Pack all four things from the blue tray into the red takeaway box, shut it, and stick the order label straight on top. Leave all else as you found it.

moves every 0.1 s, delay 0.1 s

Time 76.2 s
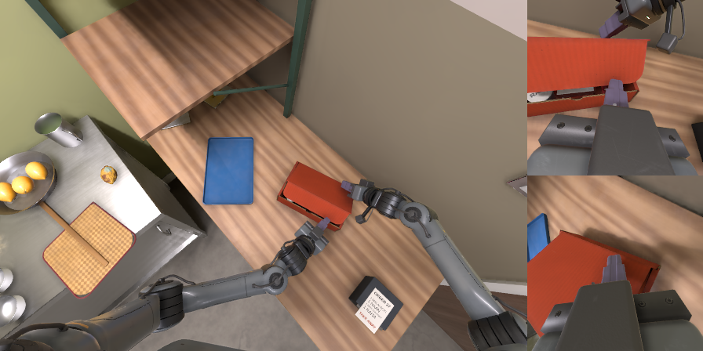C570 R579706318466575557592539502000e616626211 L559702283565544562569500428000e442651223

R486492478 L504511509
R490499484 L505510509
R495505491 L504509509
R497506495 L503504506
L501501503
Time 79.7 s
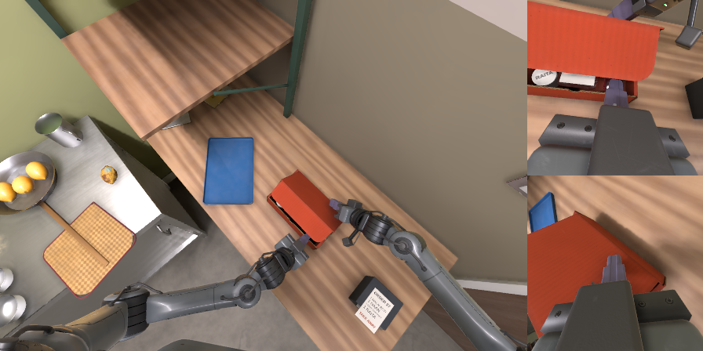C570 R565705300466575557592540502000e619626196 L541702270563557552564500423000e422650219

L504508505
L501503501
hold
hold
R498496499 L490494493
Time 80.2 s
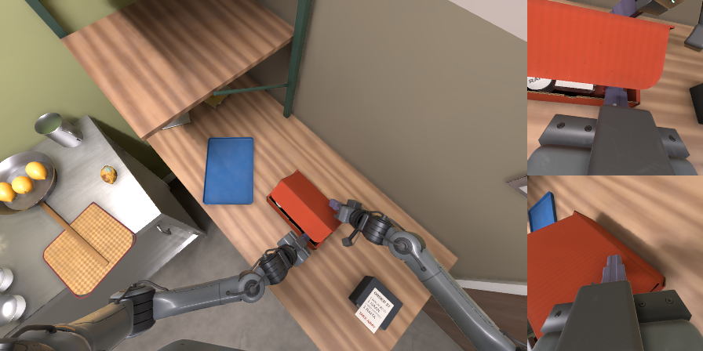C570 R565706300467575557592540502000e619626196 L543705272563557552564500423000e425651220

R495491497 L481487487
R492488495 L477480486499500501500e475495497
R492487493 L482472490499500502500
R492487493 L492466498499500502500
R493490493 L502467505
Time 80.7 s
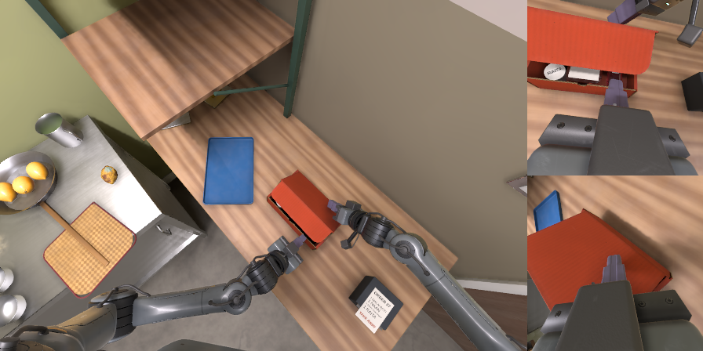C570 R562700298467575556592539502000e620624195 L534695266562559551564500423000e415649218

R495494495e504496499 L512475514499500501500
R497497498 L518487518
R498499499 L515499513
R498501498 L507509505
R497504497 L499515499
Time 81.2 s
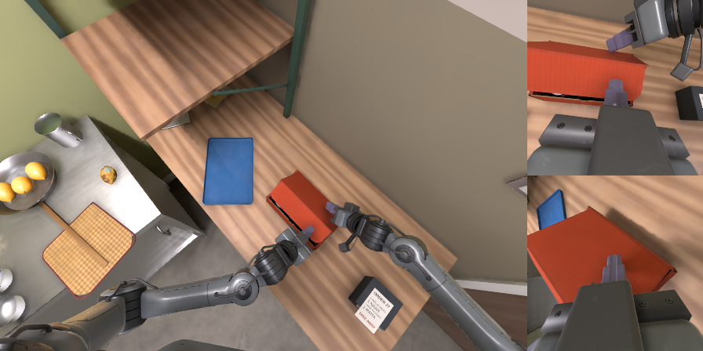C570 R560698295467575556592539502000e622623194 L540687272561561551564500423000e420650222

R496505496 L496517497
R495507496 L495521496
R495507495 L495524495
R495507495 L496525496
R496506497 L498523498
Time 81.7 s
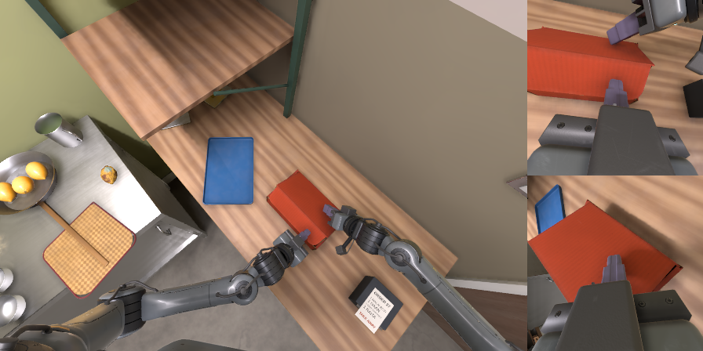C570 R558701293467575556592540502000e621624193 L538698271561561551564500423000e420650220

L500513500
R500501499 L500504500
hold
R500500500
L500502501
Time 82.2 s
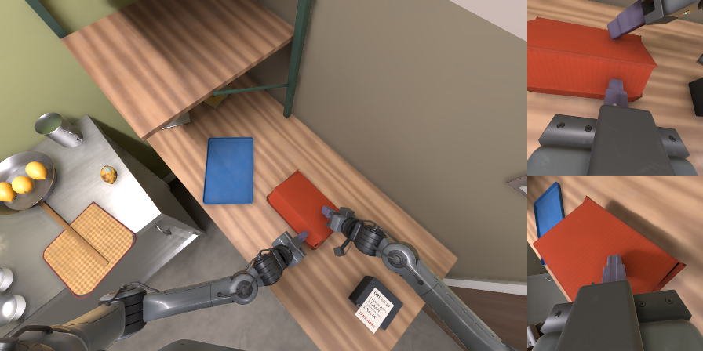C570 R557702293466575556592540502000e620625192 L538702270561560551564500423000e420650219

R499501500 L501507501
R499502499 L502512502e504500504
R499502498 L503514503
R499502499 L504512504
R499504498 L503509502
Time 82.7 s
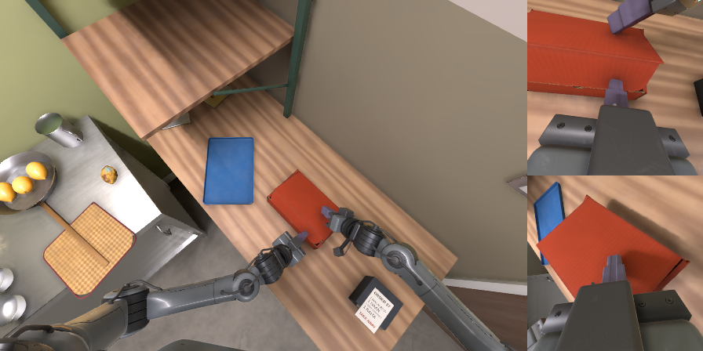C570 R557703293467575557592540502000e619625192 L539707271561561551564500423000e422650220

L502506501
R499502498 L501503501
hold
hold
R506504505 L502499499500498500500
